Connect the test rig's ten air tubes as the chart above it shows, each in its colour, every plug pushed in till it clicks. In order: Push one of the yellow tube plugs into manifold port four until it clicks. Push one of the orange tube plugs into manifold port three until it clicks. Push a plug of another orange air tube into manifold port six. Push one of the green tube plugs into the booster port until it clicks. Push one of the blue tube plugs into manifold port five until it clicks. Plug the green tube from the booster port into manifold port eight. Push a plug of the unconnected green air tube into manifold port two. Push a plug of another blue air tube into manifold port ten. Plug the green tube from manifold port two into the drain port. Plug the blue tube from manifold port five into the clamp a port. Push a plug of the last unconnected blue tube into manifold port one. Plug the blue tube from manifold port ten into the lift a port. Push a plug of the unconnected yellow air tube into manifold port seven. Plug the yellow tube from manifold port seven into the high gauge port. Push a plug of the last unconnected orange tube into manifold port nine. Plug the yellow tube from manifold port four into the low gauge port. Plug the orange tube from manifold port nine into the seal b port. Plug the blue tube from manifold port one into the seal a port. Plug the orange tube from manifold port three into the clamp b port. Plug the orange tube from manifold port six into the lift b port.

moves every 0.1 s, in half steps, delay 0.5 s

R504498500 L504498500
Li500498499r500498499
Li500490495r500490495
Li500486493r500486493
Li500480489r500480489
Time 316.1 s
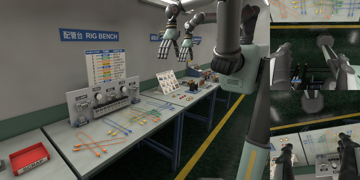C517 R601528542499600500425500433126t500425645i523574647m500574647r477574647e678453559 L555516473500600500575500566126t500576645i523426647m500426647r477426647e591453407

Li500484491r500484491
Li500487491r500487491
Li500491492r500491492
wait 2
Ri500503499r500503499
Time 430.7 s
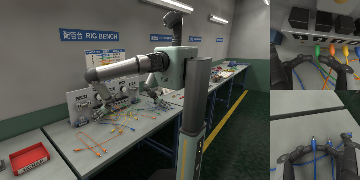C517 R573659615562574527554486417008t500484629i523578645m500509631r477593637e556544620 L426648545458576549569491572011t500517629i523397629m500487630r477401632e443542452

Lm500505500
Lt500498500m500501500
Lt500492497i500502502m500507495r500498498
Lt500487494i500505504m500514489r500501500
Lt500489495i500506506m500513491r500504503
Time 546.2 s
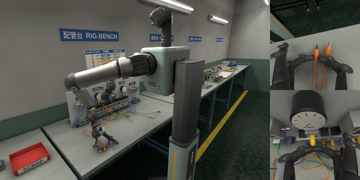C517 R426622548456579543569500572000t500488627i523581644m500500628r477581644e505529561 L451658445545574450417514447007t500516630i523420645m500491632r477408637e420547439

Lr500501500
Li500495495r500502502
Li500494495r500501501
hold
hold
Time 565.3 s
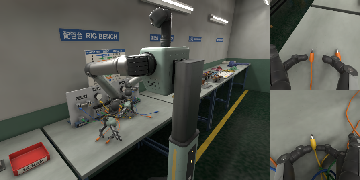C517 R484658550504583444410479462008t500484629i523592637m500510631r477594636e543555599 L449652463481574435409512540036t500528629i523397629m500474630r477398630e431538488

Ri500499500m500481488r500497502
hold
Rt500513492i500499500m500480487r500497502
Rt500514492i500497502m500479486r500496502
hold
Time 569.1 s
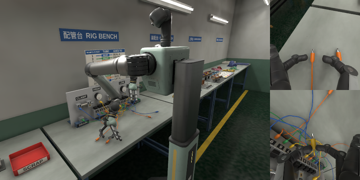C517 R488618566484598487534493406007t500484630i523602630m500509631r477603628e556512609 L449652463481574435409512540036t500528629i523397629m500474630r477398630e431538488

R507496526538440502500e489486491
R505498526539440499500e492506499
R502502527541442495500e487512499
R502504527540442492500e481508494
R498506527541444490500e483518500
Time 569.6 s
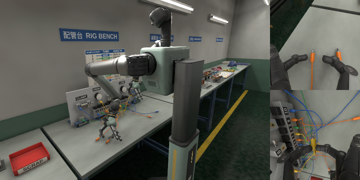C517 R490613573476597507579524443007t500484630i523602630m500509631r477603628e556503606 L449652463481574435409512540036t500528629i523397629m500474630r477398630e431538488

R495510528541446489500e479524498
R491514529542446487500e480538501
R487514532543446485500
R483514532542452482500e473530493
R479514530542456482500e474534494
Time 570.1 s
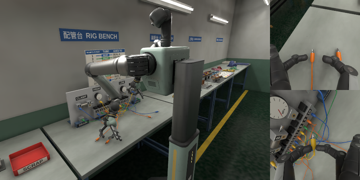C517 R491613581470591527595531504007t500484630i523602630m500509631r477603628e553503605 L449652463481574435409512540036t500528629i523397629m500474630r477398630e431538488

R475514529534466486500e479528494
R475512531523476490500e494524500
R474508528513488494500e510528508
R478504523e511522509
R488500513500500500500
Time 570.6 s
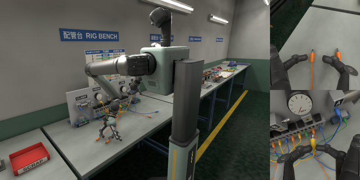C517 R487617590464582544582505557007t500484630i523602630m500509631r477603628e547510604 L449652463481574435409512540036t500528629i523397629m500474630r477398630e431538488

hold
R501498498
hold
hold
hold
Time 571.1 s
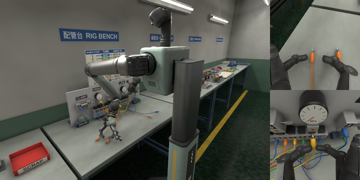C517 R480620599462577552569486571007t500484630i523602630m500509631r477603628e545517605 L449652463481574435409512540036t500528629i523397629m500474630r477398630e431538488

hold
R503498499497500497500 L512502498500498500500t500497500m500503500
R503496499492502493500 L520508499t500496500m500505500
R501492498487502488500 L518512499500498500500t500496500
R501492498484502485500 L513516499t500496500m500505500
R501494498487504484500 L507518499m500505500
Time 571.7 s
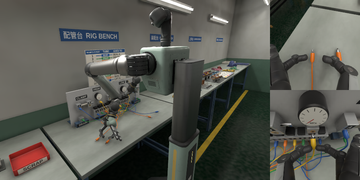C517 R479620599462577552569486571007t500484630i523602630m500509631r477603628e545517605 L449652463481574435409512540036t500528629i523397629m500474630r477398630e431538488

R501496498490504487500 L503516499t500497499m500505500
L501512498t500497499m500505500
L501508498t500496499m500505500
R503498499 L503504499t500496500m500505500
L503502499t500496500m500505500
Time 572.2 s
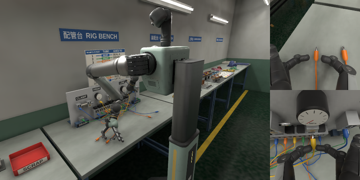C517 R480619599471585545569486571007t500484630i523602630m500509631r477603628e547516605 L452656463482574435409513539027t500524629i523397629m500479630r477398630e432542489

Lt500496500m500505500
Lt500496500m500505500
Lt500496500m500505500
Lt500498499m500504498
Lt500492495i500503502m500513491r500502502
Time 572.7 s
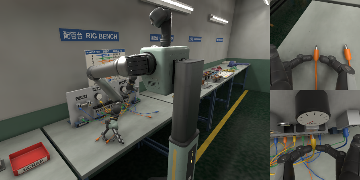C517 R480619599475587542570486570007t500484630i523602630m500509631r477603628e546515605 L452658463482574435409513539015t500520629i523397629m500487630r477398630e433544489

R500498500500498500500 Lt500487491i500506505m500522483r500505505
R497500503 Lt500488492i500507505m500519486r500508506
R496500505 Lt500490495i500506505m500516490r500507506
R496498505 Lt500491495i500506505m500515491r500506505
R493498506 Lt500490494i500507505m500517489r500506505
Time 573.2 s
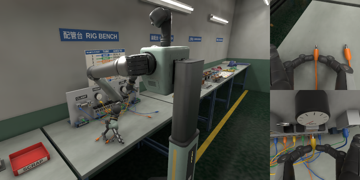C517 R480619599475587542570486570007t500484630i523602630m500509631r477603628e546515605 L452658463482574435409512539008t500516629i523397629m500490631r477398630e433544489

R493498506 Lt500488493m500520487
R491498505 Lt500486491i500506504m500522484r500508506
R491496507 Lt500485490i500507504m500524482r500508506
R490496509500500500500 Lt500483489m500526479
R490496509 L498500499501500503500
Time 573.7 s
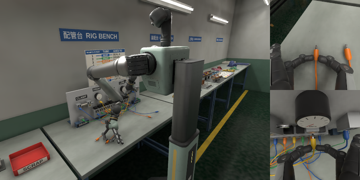C517 R478619601475587542569486571007t500484630i523602630m500509631r477603628e546515605 L452658463483574435409513539008t500516629i523406636m500491631r477402634e433544489

R493498506 L498502499i500504502
Li500504502
hold
hold
R499496502t500509495m500487493
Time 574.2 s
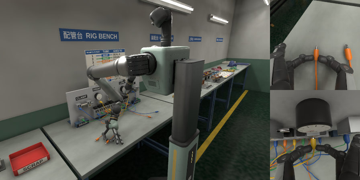C517 R477619602475588541569486571007t500484630i523602630m500509631r477603628e546515605 L453658463483574435409513538007t500516629i523416642m500491631r477405636e433544489

R503496499t500500501i500501500m500499500
R503498497t500499500m500501500
R506498496501500503500
R516500493511498511500t500499499i500500501m500502500
R523500492519496518500t500498499i500498502m500502500
R516502493514496514500t500495499i500499502m500505500
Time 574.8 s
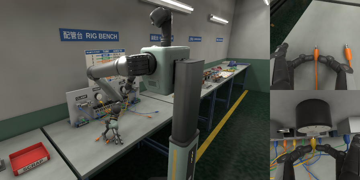C517 R476619602475587542569486571007t500484630i523602630m500508631r477603628e546515605 L453658463483574435409514538007t500516629i523420644m500491631r477405636e433544489

R505506498t500494499i500499500m500507500r500500501
R501506498t500497499i500502498m500506499
R501504498t500500499
Rt500503500
Rt500503500m500501500
